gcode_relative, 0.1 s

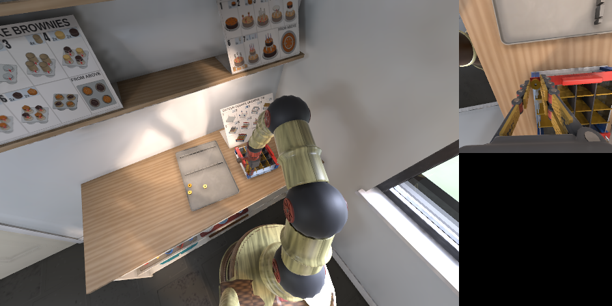R 551 6 904, 0 0 -100, 97 23 0, 23. Base. Camera 51 184 1866, 56 -5 -83, -9 -100 0

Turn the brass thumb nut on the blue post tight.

G91 G1 X0.4 Y0.1 Z-0.1 A-0.1 B0.2 C-12.6 S17.4
